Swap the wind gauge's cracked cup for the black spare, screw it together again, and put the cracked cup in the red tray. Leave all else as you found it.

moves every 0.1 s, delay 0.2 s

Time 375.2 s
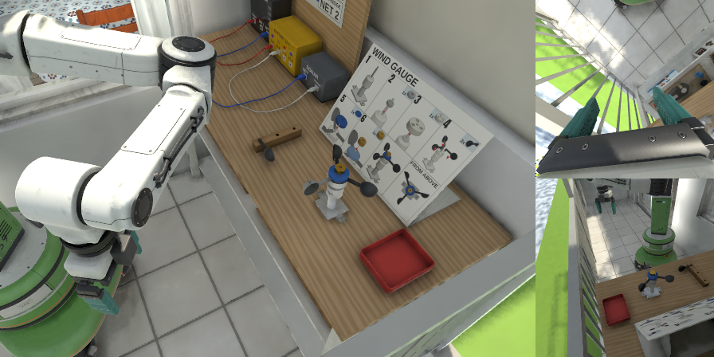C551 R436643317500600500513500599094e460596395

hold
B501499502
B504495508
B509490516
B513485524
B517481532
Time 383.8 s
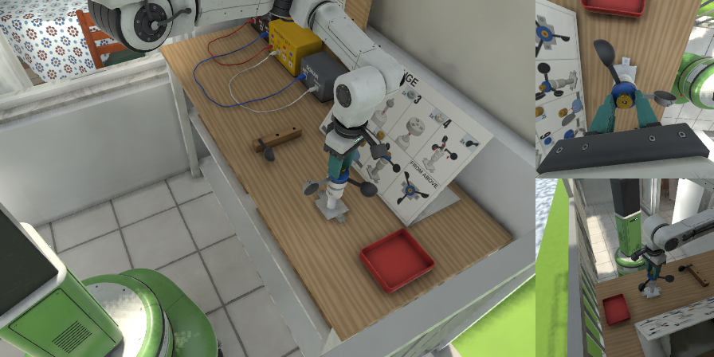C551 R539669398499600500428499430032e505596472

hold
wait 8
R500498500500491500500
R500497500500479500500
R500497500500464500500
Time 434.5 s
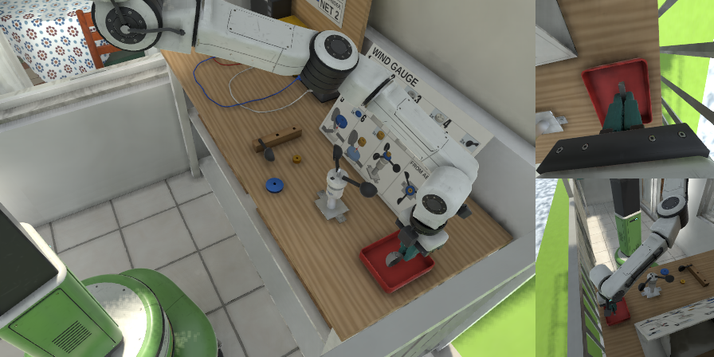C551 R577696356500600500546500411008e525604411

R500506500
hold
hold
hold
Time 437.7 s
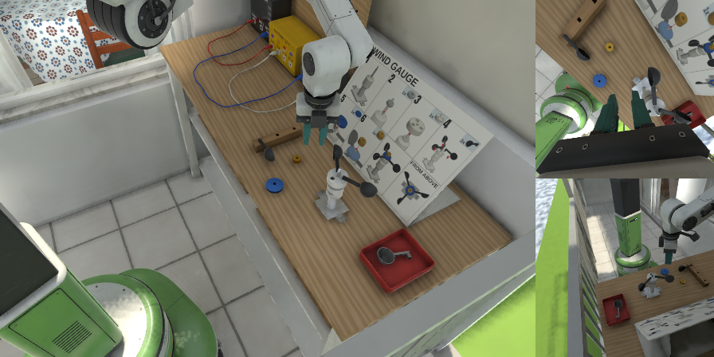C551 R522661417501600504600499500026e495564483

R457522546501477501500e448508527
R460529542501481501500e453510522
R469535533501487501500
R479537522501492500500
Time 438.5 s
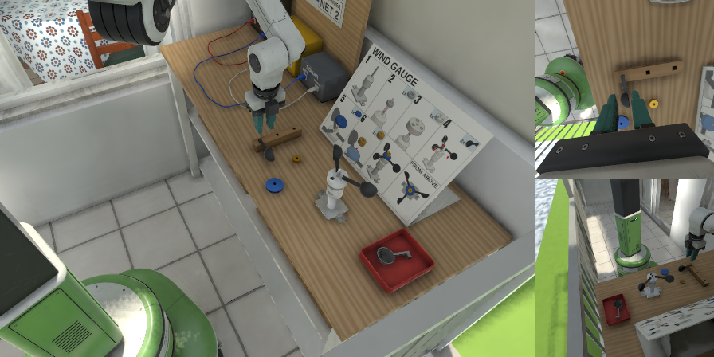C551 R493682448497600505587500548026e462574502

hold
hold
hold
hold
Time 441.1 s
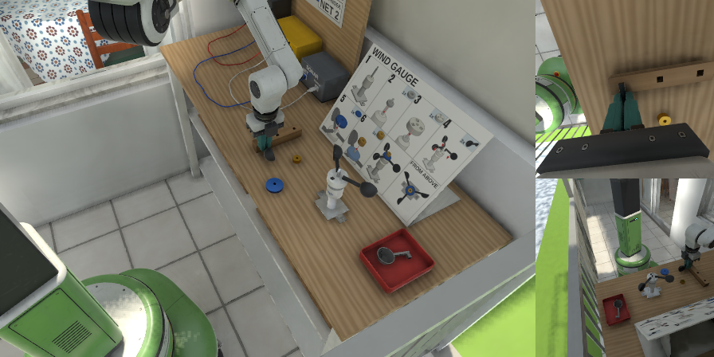C551 R493699447497600506588500548008e465588500

R499492500e476500507
R499487500498500499500e484497504
R499481500e491490503
R500474498500502500500
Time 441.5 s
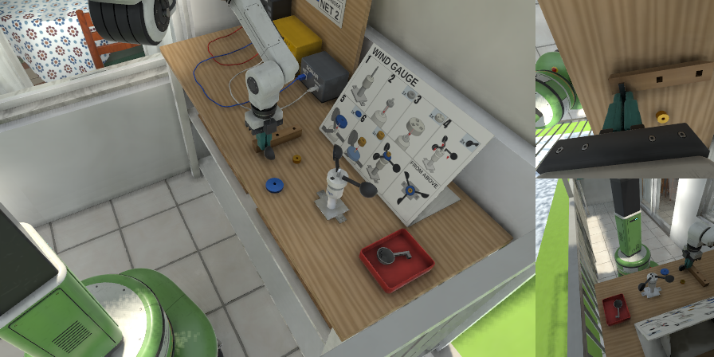C551 R493698447500600500587500549008e458589502

R504463495500509500500
R509452489500519500500
R516449478500531500500
R522452466500540500500
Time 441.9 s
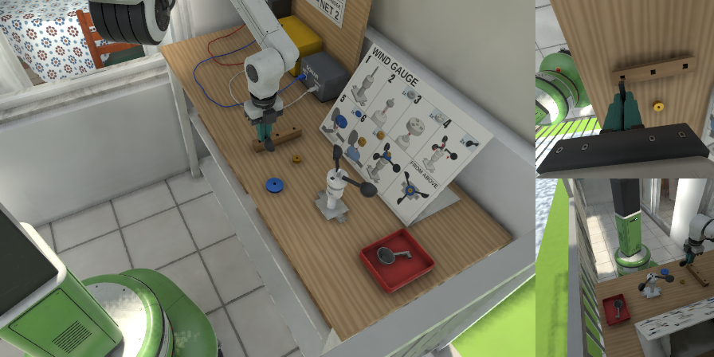C551 R494687446500600500590500544008e457581503

R529461457500545500500e555467476
R533470451500546500500e560477470
R536480447500546500500e561489465
R536486446500546500500e558498461
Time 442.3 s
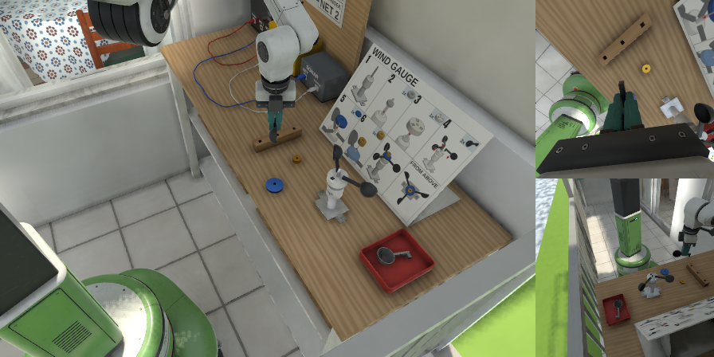C551 R502668434500600500600500492008e473564497

R536492446500545500500e553504460
R535496447499542500500e547507459
R531499453499532500500e538508463
R526501462500521500500e530510467
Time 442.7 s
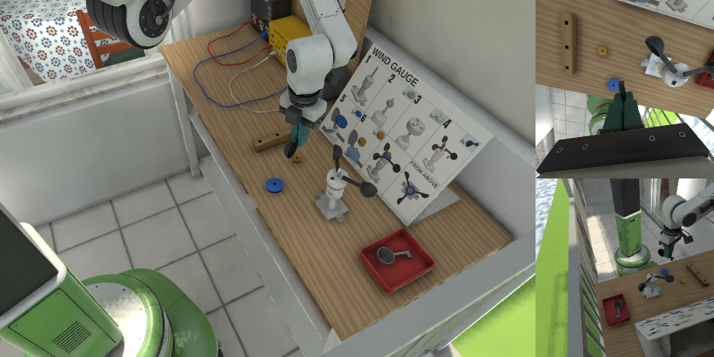C551 R517661412500600500574500432008e498562481

R518504474500511499500e520509476
R511505484
R505504493
R502503497500500500500
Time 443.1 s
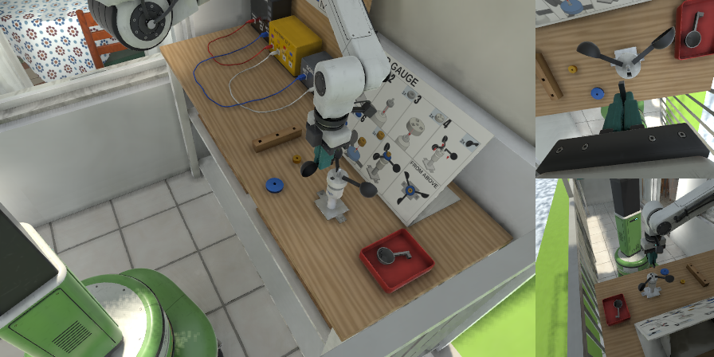C551 R528662395499600500546500411008e511566467

hold
hold
hold
hold
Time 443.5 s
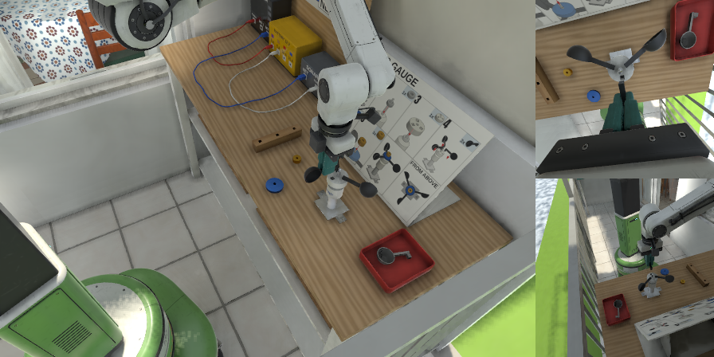C551 R529663393500600500546500411008e512567465

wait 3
R500508500
R499516500500499500500
R499519500
R499517499
R500513499
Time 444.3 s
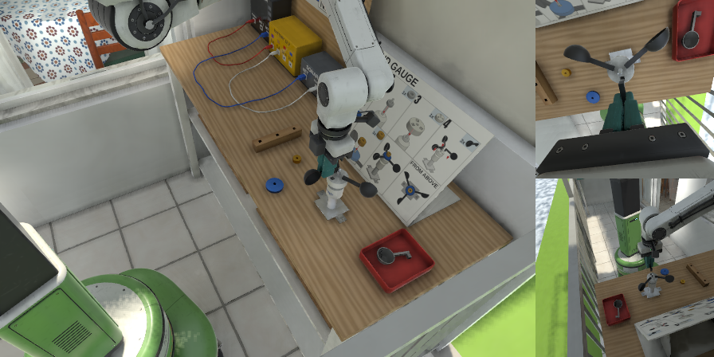C551 R529667393500600500546500411008e513571464

R500510500e502503498
R500509501
R500508500
R500505500
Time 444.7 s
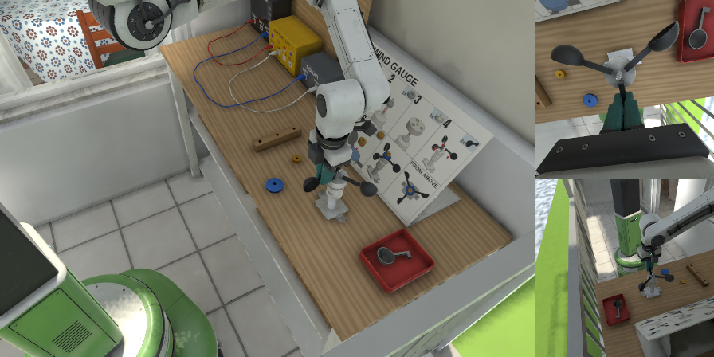C551 R529672393500600500546500411008e514574464

hold
hold
R500500500500500500518
hold
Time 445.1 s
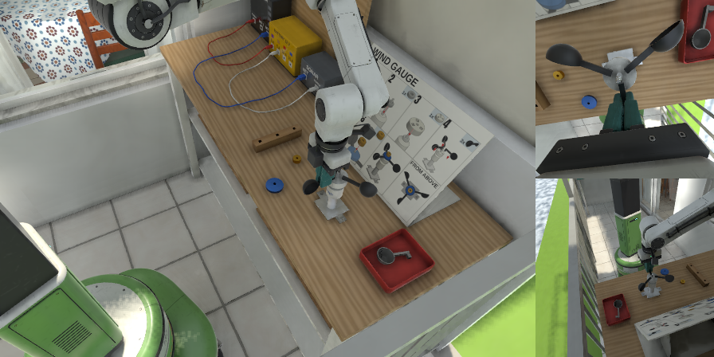C551 R529674393500600500546500411008e514575463

hold
hold
R499500499
hold
hold
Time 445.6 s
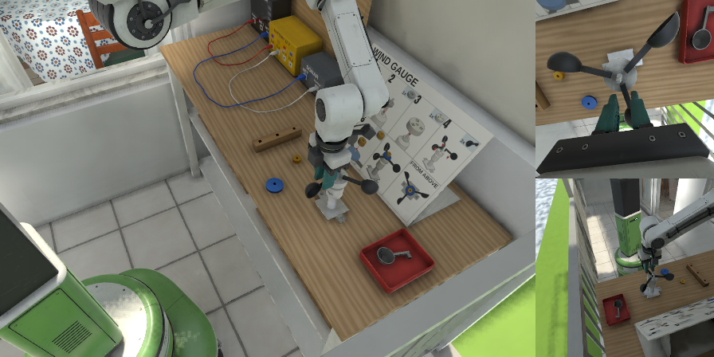C551 R530674393500600500546500411026e514575463

hold
R500492500
R499484501500499500540
R491476507500497500500
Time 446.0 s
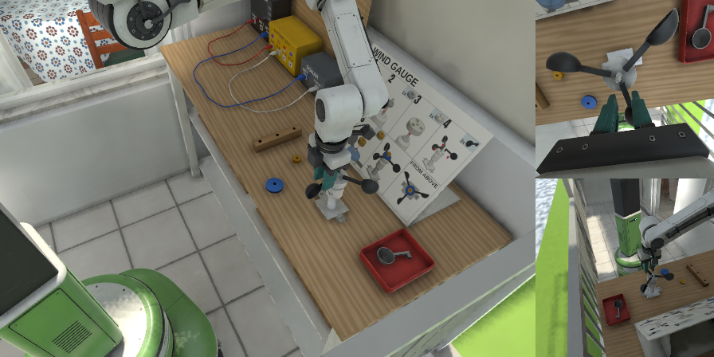C551 R529674393500600500546500411026e514575463

R481475515500492500500e485479518
R468486526500479500500e478483526
R458500533500466501500e472493533
R455515535500458501500e470508535
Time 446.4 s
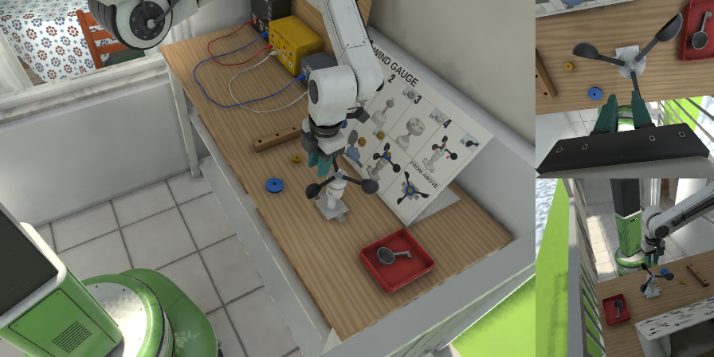C551 R524665397501600500554500416026e511569467

R457527532500455500500e471521532
R466539525500456500500
R476544518500459500500
R486542511500468500500
